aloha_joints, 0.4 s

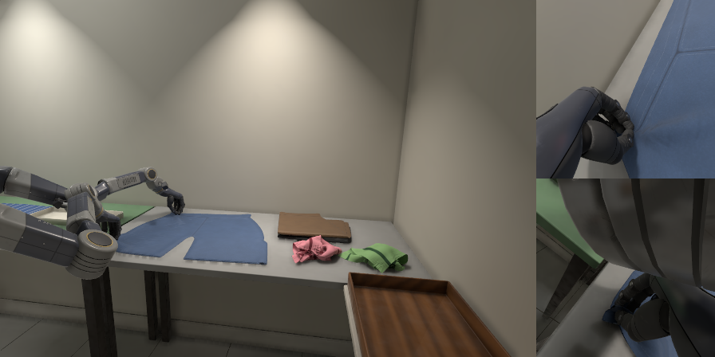R joints 6 61 -79 97 41 -73 35, 410 128 796, 0 0 -100, 64 77 0, 0, tips 17 43 122, 24 59 126, 4 57 125, -12 52 122, -28 54 109. L joints -7 69 54 40 -38 -57 -18, 742 307 794, 5 0 -100, -98 -17 -5, 0, tips 17 -46 119, 21 -58 123, 4 -64 123, -13 -62 122, -28 -64 109. Torso joints 453. Base. Camera 280 -1049 1259, 58 79 -21, 81 -59 2
[-0.116, 1.212, 0.944, 0.703, -0.662, -0.990, -0.313, 0.00, 0.017, -0.046, 0.119, 0.021, -0.058, 0.123, 0.004, -0.064, 0.123, -0.013, -0.062, 0.122, -0.028, -0.064, 0.109, 0.111, 1.065, -1.373, 1.701, 0.708, -1.269, 0.618, 0.00, 0.017, 0.043, 0.122, 0.024, 0.059, 0.126, 0.004, 0.057, 0.125, -0.012, 0.052, 0.122, -0.028, 0.054, 0.109, 0.453, 0.000, 0.000, 0.000]

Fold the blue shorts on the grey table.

[-0.123, 1.198, 0.948, 0.716, -0.659, -1.000, -0.319, 0.00, 0.019, -0.064, 0.111, 0.020, -0.044, 0.118, 0.004, -0.057, 0.121, -0.013, -0.058, 0.121, -0.028, -0.061, 0.109, 0.109, 1.063, -1.376, 1.696, 0.709, -1.268, 0.617, 0.00, 0.020, 0.072, 0.106, 0.020, 0.037, 0.117, 0.005, 0.047, 0.121, -0.012, 0.051, 0.122, -0.028, 0.053, 0.109, 0.452, 0.000, 0.000, 0.000]
